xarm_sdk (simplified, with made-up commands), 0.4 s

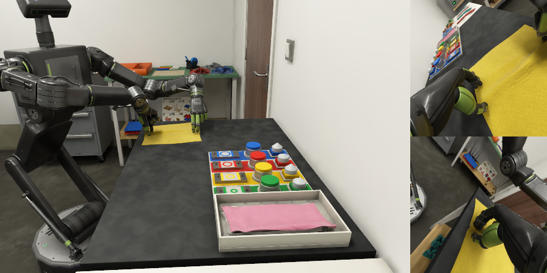R 426 123 16, 14 11 -98, -50 87 3, 16, tips 15 32 124, 24 64 126, 6 61 125, -10 41 65, -22 39 59. L 590 253 17, 0 -3 -100, -54 84 -2, 44, tips 15 -17 124, 24 -76 125, 6 -76 125, -10 -40 66, -22 -39 60. Base. Camera 1215 -838 494, -43 82 -38, 89 46 -2
right.set_servo_cartesian([425.5, 122.7, 16.5, 178.4, 10.1, -150.3])
right.set_gripper_position(140)
right.move_thumb(15.4, 31.6, 124.2)
right.move_index(23.8, 63.8, 125.7)
right.move_middle(6.2, 61.1, 125.4)
right.move_ring(-9.8, 40.6, 65.2)
right.move_little(-21.5, 39.4, 58.9)
left.set_servo_cartesian([590.1, 252.6, 16.6, -178.6, -0.7, -147.0])
left.set_gripper_position(390)
left.move_thumb(14.6, -17.2, 124.4)
left.move_index(23.7, -76.0, 125.5)
left.move_middle(6.2, -76.4, 125.3)
left.move_ring(-9.5, -39.9, 65.6)
left.move_little(-21.6, -38.9, 60.0)
base.move(0.0, 0.0, 0.0)

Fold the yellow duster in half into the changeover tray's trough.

right.set_servo_cartesian([426.6, 121.3, 12.7, 178.9, 10.1, -150.2])
right.set_gripper_position(131)
right.move_thumb(15.6, 32.3, 123.9)
right.move_index(23.6, 61.9, 125.4)
right.move_ring(-9.8, 40.6, 64.5)
right.move_little(-21.3, 39.4, 59.0)
left.set_servo_cartesian([589.7, 252.6, 10.6, -178.6, -0.6, -147.0])
left.set_gripper_position(387)
left.move_thumb(14.3, -17.2, 124.3)
left.move_index(23.7, -76.1, 125.5)
left.move_middle(6.2, -76.0, 125.2)
left.move_ring(-9.6, -40.0, 65.0)
left.move_little(-21.1, -38.9, 59.3)
base.move(-0.1, 0.1, 0.0)
